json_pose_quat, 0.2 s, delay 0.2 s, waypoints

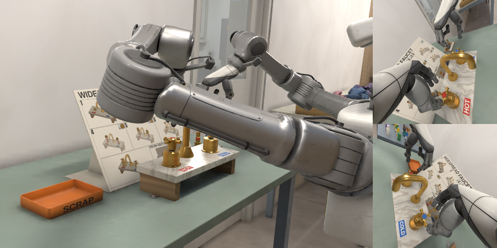R 557 -108 207, 0 0 -100, 74 68 0, 46, tips 14 20 134, 26 83 136, 6 82 135, -10 43 71. L 556 109 207, 0 0 -100, -72 70 0, 42, tips 14 -23 134, 26 -81 135, 6 -80 135, -11 -43 71. Base. Camera -112 996 428, 56 -80 -21, -81 -58 5
{"right": {"position": [0.557, -0.108, 0.207], "rotation": [0.000, -0.402, -0.916, 0.002], "gripper": 0.046, "thumb": [0.014, 0.020, 0.134], "index": [0.026, 0.083, 0.136], "middle": [0.006, 0.082, 0.135], "ring": [-0.010, 0.043, 0.071]}, "left": {"position": [0.556, 0.109, 0.207], "rotation": [0.001, 0.389, -0.921, 0.001], "gripper": 0.042, "thumb": [0.014, -0.023, 0.134], "index": [0.026, -0.081, 0.135], "middle": [0.006, -0.080, 0.135], "ring": [-0.011, -0.043, 0.071]}, "base": [0.000, 0.000, 0.000]}

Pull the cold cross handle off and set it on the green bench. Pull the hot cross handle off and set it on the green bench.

{"right": {"position": [0.557, -0.097, 0.202], "rotation": [0.000, -0.382, -0.924, -0.002], "gripper": 0.047, "thumb": [0.013, 0.018, 0.134], "index": [0.026, 0.082, 0.135], "middle": [0.006, 0.083, 0.135], "ring": [-0.011, 0.043, 0.071]}, "left": {"position": [0.557, 0.108, 0.203], "rotation": [0.002, 0.385, -0.923, 0.001], "gripper": 0.048, "thumb": [0.013, -0.019, 0.134], "index": [0.026, -0.082, 0.135], "middle": [0.006, -0.083, 0.135], "ring": [-0.011, -0.043, 0.072]}, "base": [0.000, 0.000, 0.001]}
